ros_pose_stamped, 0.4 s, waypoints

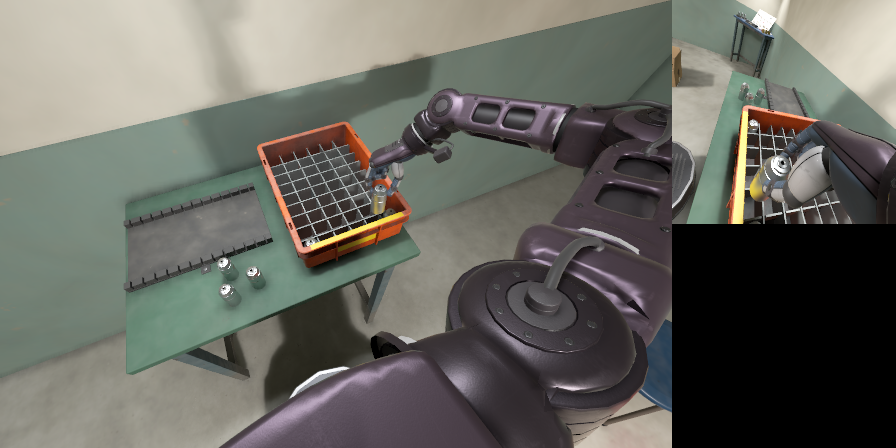R 395 -347 198, -17 16 -97, 68 74 0, 17, tips 16 19 104, 14 59 106, 6 37 53, -9 36 47, -18 35 43. Base. Head -33 56. Camera 109 -43 662, 47 -30 -83, -55 -84 0
pose: {position: {x: 0.3949, y: -0.3465, z: 0.1978}, orientation: {x: -0.361, y: -0.925, z: -0.045, w: 0.111}}
gripper: {position: 0.0167}
thumb: {thumb_x: 0.0163, thumb_y: 0.0190, thumb_z: 0.1045}
index: {index_x: 0.0138, index_y: 0.0592, index_z: 0.1058}
middle: {middle_x: 0.0055, middle_y: 0.0373, middle_z: 0.0531}
ring: {ring_x: -0.0087, ring_y: 0.0357, ring_z: 0.0470}
little: {little_x: -0.0183, little_y: 0.0349, little_z: 0.0426}
base: {forward: 0.0000, left: 0.0000, turn_left: 0.000}
head: {pan: -0.579, tilt: 0.976}

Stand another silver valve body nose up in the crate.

pose: {position: {x: 0.3937, y: -0.3530, z: 0.1407}, orientation: {x: -0.362, y: -0.924, z: -0.043, w: 0.112}}
gripper: {position: 0.0021}
thumb: {thumb_x: 0.0167, thumb_y: 0.0401, thumb_z: 0.0984}
index: {index_x: 0.0161, index_y: 0.0367, index_z: 0.0987}
middle: {middle_x: 0.0055, middle_y: 0.0374, middle_z: 0.0531}
ring: {ring_x: -0.0091, ring_y: 0.0361, ring_z: 0.0470}
little: {little_x: -0.0180, little_y: 0.0349, little_z: 0.0426}
base: {forward: 0.0001, left: 0.0002, turn_left: 0.000}
head: {pan: -0.576, tilt: 0.976}
